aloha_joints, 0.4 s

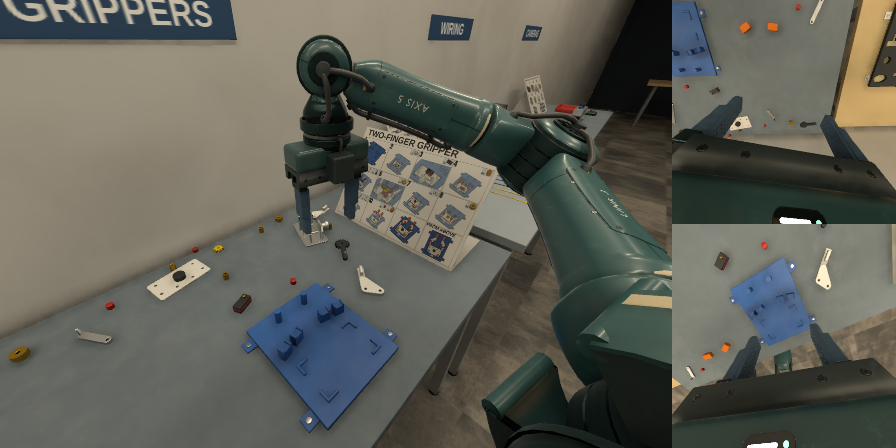R joints 100 49 -76 104 -77 109 57, 430 -223 264, -1 0 -100, 2 -100 0, 70. L joints 126 44 -87 94 -61 115 -123, 403 216 389, 0 0 -100, 0 100 0, 110. Torso joints 350. Base. Head -31 34. Camera 106 -45 497, 72 -42 -55, -51 -86 0
[2.192, 0.775, -1.521, 1.640, -1.058, 2.001, -2.150, 1.00, 1.752, 0.857, -1.329, 1.809, -1.348, 1.909, 0.990, 0.63, 0.350, 0.000, 0.000, 0.000, -0.534, 0.588]

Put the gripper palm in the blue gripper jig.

[2.192, 0.772, -1.521, 1.638, -1.059, 2.001, -2.150, 1.00, 1.751, 0.861, -1.328, 1.810, -1.348, 1.908, 0.987, 0.63, 0.350, 0.003, -0.017, 0.014, -0.534, 0.588]
